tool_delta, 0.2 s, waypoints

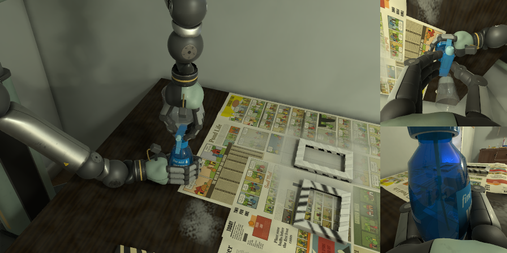R 29 662 646, 98 1 20, 20 0 -98, 7, tips 0 -17 141, 23 9 143, 0 8 143, -23 8 143. L -9 523 630, -2 100 0, -100 -2 10, 16, tips 0 21 144, 23 -10 146, 0 -12 146, -23 -15 147. Camera 1464, 1 63 78, 100 -2 0

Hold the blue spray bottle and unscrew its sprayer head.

R500499500499500499493t500515495i500495498m500495499r500495499 L500500497500500502486t500498500m500501500r500502500
